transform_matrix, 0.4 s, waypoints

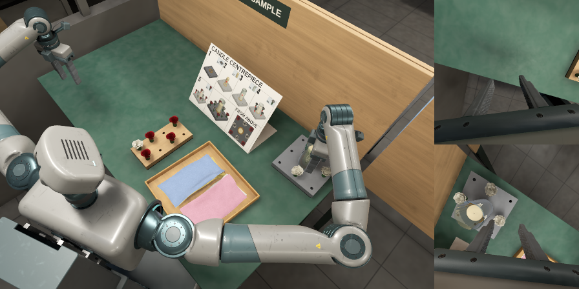R 513 -535 197, 1 -2 -100, -100 2 -1, 60. L 487 471 238, 0 0 -100, 0 -100 0, 61. Base. Camera -76 -408 1078, 50 20 -84, 39 -92 1
right matrix: -0.018 -1.000 0.009 0.513 -1.000 0.018 -0.015 -0.535 0.015 -0.009 -1.000 0.197; gripper: 0.060
left matrix: 1.000 0.002 0.000 0.487 0.002 -1.000 0.001 0.471 0.000 -0.001 -1.000 0.238; gripper: 0.061
base: 0.000 0.000 0.000

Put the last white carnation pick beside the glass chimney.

right matrix: 0.152 -0.988 0.001 0.485 -0.988 -0.152 -0.006 -0.361 0.006 0.000 -1.000 0.187
left matrix: 1.000 0.002 0.000 0.487 0.002 -1.000 0.001 0.472 0.000 -0.001 -1.000 0.239
